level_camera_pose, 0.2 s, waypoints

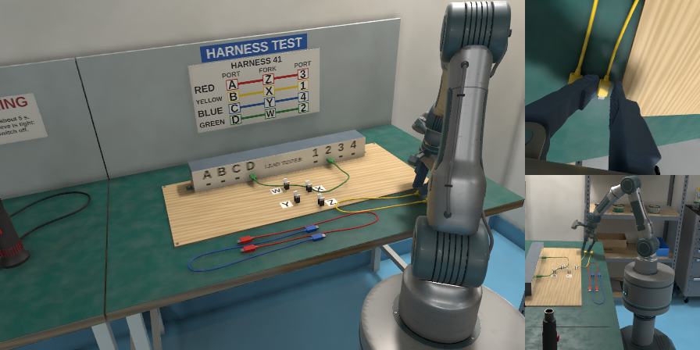R 444 647 1088, -6 96 26, -22 -26 94, 23. Base. Camera 679, -3 47 88, 100 7 0
R611662522494596526478474594023 B500500500

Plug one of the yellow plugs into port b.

R611666522494596526478473594020
